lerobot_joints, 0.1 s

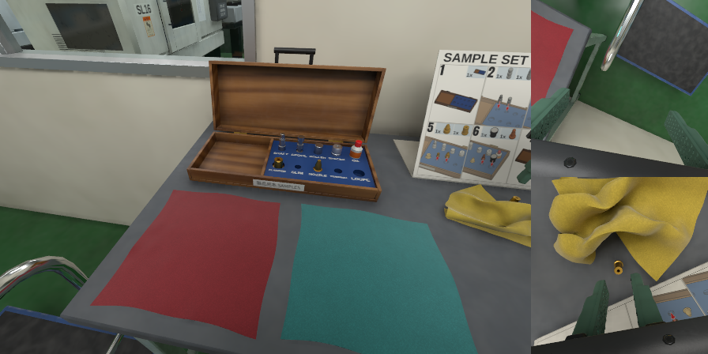R joints 130 71 -79 73 -95 102 -147, 533 -579 81, 4 -3 -100, 52 86 -1, 27. L joints 15 127 40 96 126 -99 29, 461 381 249, 0 0 -100, 0 100 0, 110. Torso joints 262. Base. Head -5 40. Camera 242 -7 372, 76 -7 -64, -9 -100 0
{"right_j1.pos": 129.8, "right_j2.pos": 70.6, "right_j3.pos": -79.0, "right_j4.pos": 73.3, "right_j5.pos": -94.9, "right_j6.pos": 102.3, "right_j7.pos": -146.8, "right_grip.pos": 25, "left_j1.pos": 15.2, "left_j2.pos": 127.2, "left_j3.pos": 40.3, "left_j4.pos": 96.4, "left_j5.pos": 126.3, "left_j6.pos": -98.6, "left_j7.pos": 28.8, "left_grip.pos": 100, "t1.pos": 262.3, "forward.pos": 0.0, "left.pos": 0.0, "turn_left.pos": 0.0, "pan.pos": -5.0, "tilt.pos": 40.0}

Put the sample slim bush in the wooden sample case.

{"right_j1.pos": 127.0, "right_j2.pos": 70.8, "right_j3.pos": -79.5, "right_j4.pos": 73.3, "right_j5.pos": -95.3, "right_j6.pos": 99.1, "right_j7.pos": -147.0, "right_grip.pos": 25, "left_j1.pos": 15.3, "left_j2.pos": 127.2, "left_j3.pos": 40.3, "left_j4.pos": 96.4, "left_j5.pos": 126.3, "left_j6.pos": -98.6, "left_j7.pos": 28.8, "left_grip.pos": 100, "t1.pos": 262.3, "forward.pos": 0.2, "left.pos": -0.1, "turn_left.pos": 0.0, "pan.pos": -4.8, "tilt.pos": 40.0}
